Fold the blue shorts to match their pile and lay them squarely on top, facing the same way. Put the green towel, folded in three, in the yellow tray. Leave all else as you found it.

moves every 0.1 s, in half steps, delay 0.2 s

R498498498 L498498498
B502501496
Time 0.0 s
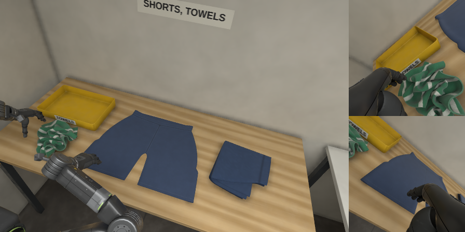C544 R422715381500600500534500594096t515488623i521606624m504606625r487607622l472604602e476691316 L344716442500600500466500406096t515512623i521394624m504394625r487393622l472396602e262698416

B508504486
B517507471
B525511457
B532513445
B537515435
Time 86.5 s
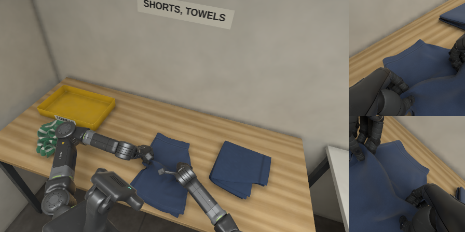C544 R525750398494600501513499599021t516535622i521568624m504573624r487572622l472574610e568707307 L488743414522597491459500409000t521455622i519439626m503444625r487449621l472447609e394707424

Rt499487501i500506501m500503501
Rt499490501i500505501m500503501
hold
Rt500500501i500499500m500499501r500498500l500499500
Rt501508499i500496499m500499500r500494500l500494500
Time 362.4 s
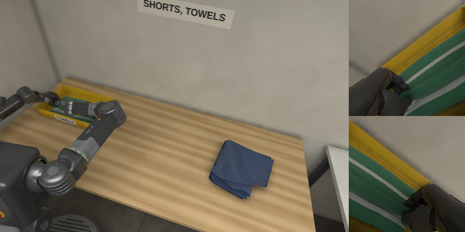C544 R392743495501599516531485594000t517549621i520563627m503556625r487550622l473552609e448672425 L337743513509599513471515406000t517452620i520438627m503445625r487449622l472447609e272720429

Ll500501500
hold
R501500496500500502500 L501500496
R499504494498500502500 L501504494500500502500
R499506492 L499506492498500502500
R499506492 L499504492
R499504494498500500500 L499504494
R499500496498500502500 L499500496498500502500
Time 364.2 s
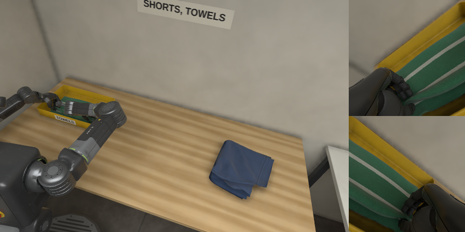C544 R391745494500599511531489595015t514530625i521559625m504561625r487561622l472563609e448673426 L337745511507599509470511405015t514470624i521440625m504439625r487439622l472437609e272719429

R502496498496498501500t500499499i500502500m500502500r500502500l500503500 L502496498498500502500t500501500i500497500m500498500r500497500l500497500
R500498498496498501500t500499500l500502500 L500498498496500501500t500501500l500498500
R501498496493500503500t500499500i500501500r500502500 L501496496494500501500m500498500
R497496493491500503500m500501500 L499496492489502502500
R497494491489500504500i500501500 L500494490489502504500t500501500i500499500
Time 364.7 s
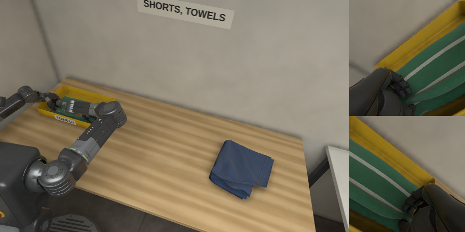C544 R392745494498600508530492595020t515529624i521564625m504564625r487564622l473567609e448673425 L337745511506600506470508405020t515471624i521436625m504436625r487435622l472433609e273719430

R498494489489500504500 L498494489489500504500
R499494492491500503500t500499500i500501500m500501500l500501500 L499494492491500503500l500499500
R501492494494500501500 L501492494494500501500
R501488496r500501500 L501488496498500502500t500501500m500499500r500499500
R501484496e498486500 L500482498
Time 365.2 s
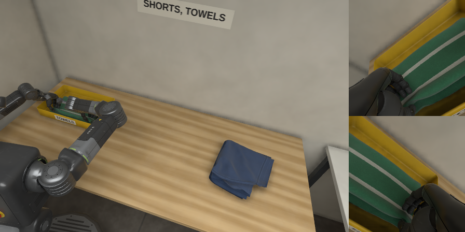C544 R391745492496600499530502595022t515529624i521565625m504565625r487566622l473568609e448672425 L336745509504600497469498405022t515471624i521435625m504435625r487435622l472432609e275717432

R500478498t500499500i500501500l500501500 L500476498i500499500l500499500
R500472498 L500472498
R500470498t500498500i500502500m500502500r500501500l500502500 L500470498t500502500i500498500m500499500r500498500l500498500
R500470498 L500468498
R502470498t500497500i500503500m500504500r500504500l500503500 L500468498t500504500i500497500m500496500r500496500l500497500
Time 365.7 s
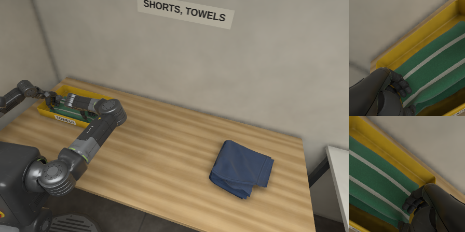C544 R391740492495600498530503595024t515527624i521566625m504566625r487567622l473569609e449669425 L336740509503600496470497405023t515472624i521434625m504434625r487433622l472431609e275714434

R502466498 L500466498
R500464498t500496500i500504500m500504500r500504500l500504500 L502464498t501504500i500496500m500496500r500496500l500496500
R501462496502500500500 L500462498
R501460496t501496500i500504500m500504500r500504500l500504500 L500460498502500500500t500504500i500495500m500496500r500496500l500495500e498478510
R502456498t501496500i500503500l500503500e501474494 L501456496
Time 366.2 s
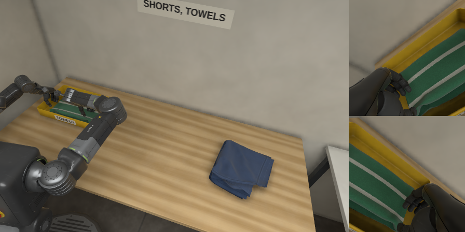C544 R391732492495600498530503595031t514524625i521570625m504570625r487571622l473573609e449666424 L336732509503600496469497405032t515477624i521430625m504430625r487429622l472427609e275712435

R500456498502500498500t500496500i500504500m500504500r501504500l500504500 L501454496502500498500t500505500i500496500m500495500r500496500l500496500
R501454496t500496500i500504500m500503500l500503500 L501452496
R499454496t500496500i500504500m500504500r500504500l500504500 L501452496t500505500i500496500m500496500r500496500l500496500
R500448498502500500500t500496500i500503500m500503500r500504500l500503500 L502448498502500500500t500503500
R501458496 L502458498
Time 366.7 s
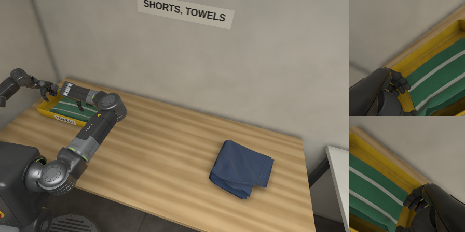C544 R391722491496600500531501595043t515518624i521576625m504576625r488576622l473578609e450660423 L336722509504600498470499405044t515483624i521424625m504423625r487423622l472421609e275706437

R503478496i500501500m500501500r500501500l500501500 L500478498502500500500
hold
L500498498
R500498498
hold
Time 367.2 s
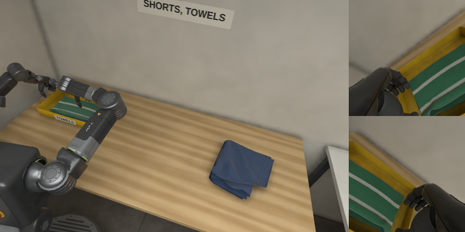C544 R391714491496600501531500595050t515514624i521579625m504579625r488580622l473582609e450656422 L336714509504600499469500405049t515485624i522421625m504421625r487421622l472418609e276703439

hold
hold
L502496498
R500498498
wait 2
R501496492502500500500t500499500i500502500m500501500r500501500l500501500 L499496492t500502500i499498500m500498500r500498500l501498500
R504494487502498498500t500498500i500503500m500503500r500502500l500503500 L499494486502500498500r500497500
R507492481502498498500t500497500i500503500r500503500 L500492480t500503500i500497500m500497500r500497500l500497500
R506492477m500502500l500502500e514488492 L500492476502498500500
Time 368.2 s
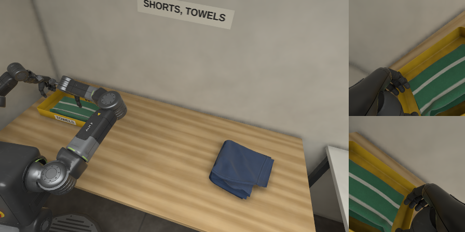C544 R391714491496600501530500595051t515514624i521579625m504579625r488580622l473582609e450656421 L336714509504600499469500405050t515486624i521421625m504421625r487420622l472418609e276703439

R509490475504500501500t500497500i500503500m500503500r500503500l500502500 L501492474502498500500t500504500i500497500m500497500r500497500l500497500
R509490473504500499500l500502500 L499490471504498499500t500502500r500498500
R509490471504498499500t500495500i500504500m500504500r500504500 L499488469t500505500i500496500m500495500r500496500
R508490467t500498500i500502500m500502500r500502500l500502500 L500488467504498499500t500502500i500498500m500498500r500498500l500499500
R508488467504498499500t500495500i500505500m500505500r500505500l500505499 L500490465t500505500i500495500m500495500r500495500l500496499
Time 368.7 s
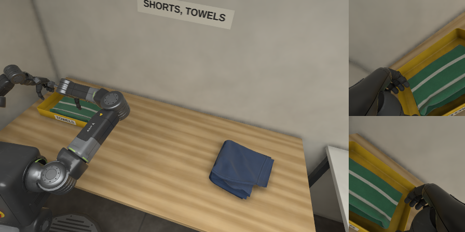C544 R392712486497600504530497595059t515510625i521584625m504584625r488584622l473586609e454654419 L336712503505600502471503404059t515490624i521416625m504416625r487416622l472413609e272704437

R510488465t500497500i500503500m500503500r500503500l501501500 L498490465502498498500t500502500i500497500m500498500r500498500
R510488465504498499500t500494500i500506500m500506500r500506500l500503499 L498488465504498499500t500506500i500494500m500494500r500494500l500494498
R510488465t500497500i500502500m500502500r500503500l500501500 L499486463t500502500i500498500m500498500r500498500l500498500
R509488463504498499500t500494500i500506500m500506500r500506500l500505498e515484482 L499488461504498501500t500507500i500494500m500494500r500493500l500495498
R511488463504498499500t500497500i500503500m500503500r500503500l500504499e515486482 L501488464504498499500t500503500i500498500m500497500r500497500l500499499
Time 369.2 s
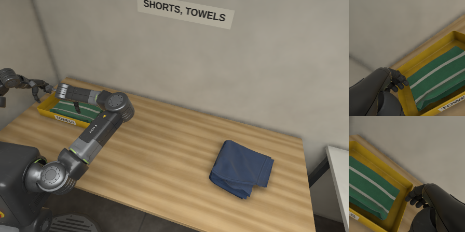C544 R395710478498600508528493596071t515504625i521590625m504590625r487590622l473590609e460652415 L335710495506600506472507404070t515495625i521410625m504411625r487410622l472408608e268706435

R510488465504498499500t500494500i500506500m500506500r500506500l499506497 L499488463504498499500t500507500i500494500m500493500r500494500l500494498
R510486467t500497500i500503500m500503500r500503500l499505498 L498486465502498498500t501503500i500497500m500497500r500498500l499496498
R508490467502498498500t500494500i500505500m500506500r500505500l499506497 L498488465502498498500t501506500i500494500m500494500r500494500l499493497
R508490469504498499500t500497500m500504500l500503499 L500490467504498499500t500503500i500497500m500497500r500497499
R510490469t501495500i500504500m500505500r500505500l500503498 L499490469t500504499i500495500m500495500r500494499l500493497
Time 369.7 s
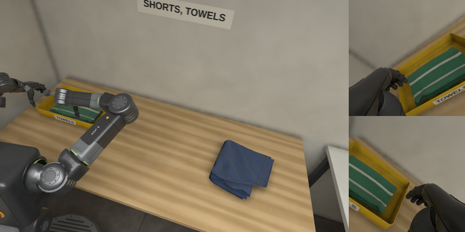C544 R397707468499599511526489596087t515496625i521598625m504597625r487598622l472599605e465649409 L335707485507599510475511404086t515504625i521403625m504403625r487403622l473405607e265706432

R509490471502500498500 L499490471502498500500r500497500
R507490475502498498500t500497499i500503499m500504500r500504500l500503498 L499490473502498500500t500504499i500497499m500496500r500496500l500497498
R506492477l500501500 L500492476t500502500m500498500r501499500
R506492479502500500500t500497499i500503499m500503500r500503500 L500492480502500498500t500503499i500498499m500497500r501497500l499496498
R505494483502500500500l500501499 L499494484
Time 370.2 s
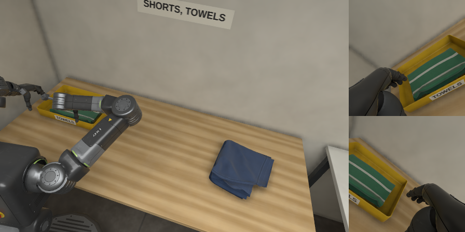C544 R399705462500599514525486596096t515490624i521603625m504604626r487604622l472602603e468649407 L335705478507599512476514404096t515510624i521397625m504397625r487396622l473399604e263706431

Rt500499500 L500496490502500500500
R501498496 L501496494
Rl500499501
hold
Rl500499501 L500498498
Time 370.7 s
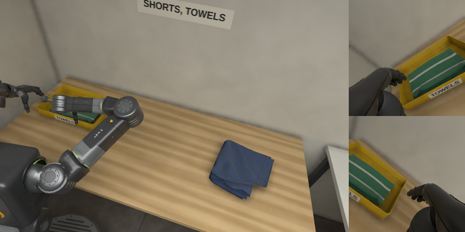C544 R400704459500599515524485596096t515488623i521606624m504606626r487607622l472604602e469648405 L334704475507599514476515404096t515512623i521395624m504394625r488393622l472395602e263706431

Rl500501499
hold
hold
hold
hold
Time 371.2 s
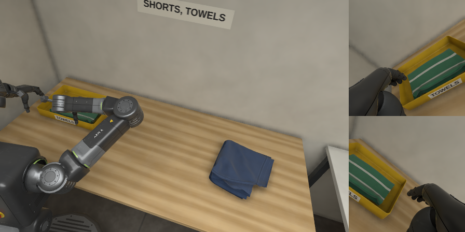C544 R400704459500599515524485596096t515488623i521606624m504606626r487607622l473601604e469648405 L334704475507599514476515404096t515512623i521395624m504394625r488393622l472395602e263706431

hold
hold
hold
hold
hold
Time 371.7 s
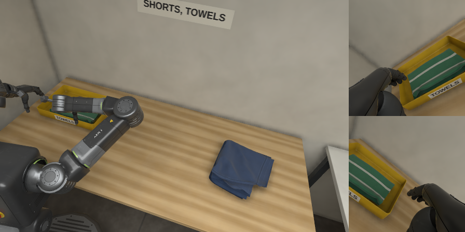C544 R400704459500599515524485596096t515488623i521606624m504606626r487607622l473601604e469648405 L334704475507599514476515404096t515512623i521395624m504394625r488393622l472395602e263706431

hold
hold
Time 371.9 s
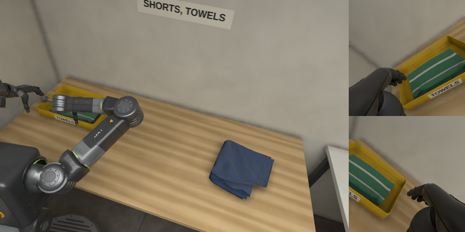C544 R400704459500599515524485596096t515488623i521606624m504606626r487607622l473601604e469648405 L334704475507599514476515404096t515512623i521395624m504394625r488393622l472395602e263706431

hold
hold
hold
hold
hold
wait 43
done
